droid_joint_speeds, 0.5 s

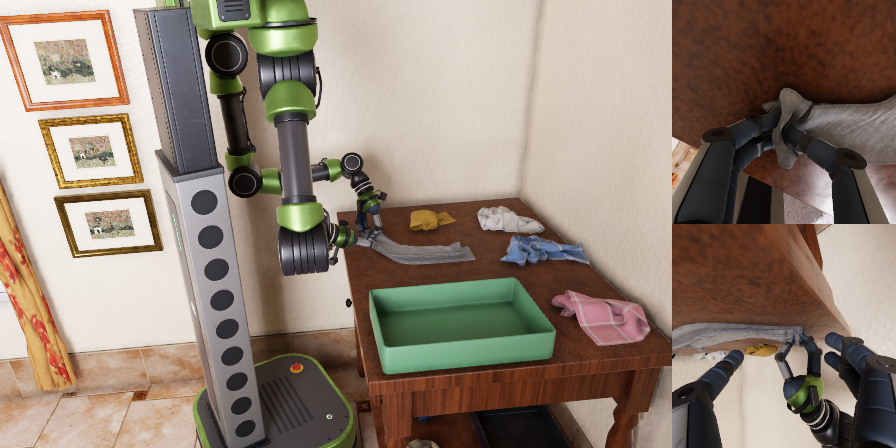R joints -68 -39 117 -66 -77 -17, 319 -64 824, 69 46 -56, -55 84 0, 89, tips 0 -54 146, 12 52 147, -12 53 147. L joints -18 -6 103 38 -76 116, 424 36 777, 1 -5 -100, 20 -98 5, 0, tips 0 7 139, 12 -11 143, -12 -9 143. Torso joints 629. Base. Camera -327 -1252 1542, 39 81 -43, 89 -46 -5

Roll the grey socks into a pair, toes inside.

[0.00, 0.00, 0.00, 0.00, 0.00, 0.00, 0.29, 0.000, 0.000, 0.000, 0.000, 0.000, 0.000, 0.000, 0.000, 0.000, -0.03, 0.02, -0.04, -0.01, 0.03, 0.01, 1.00, 0.000, -0.018, -0.009, 0.000, 0.015, -0.006, 0.000, 0.015, -0.007, 0.000, 0.000, 0.000, 0.000]
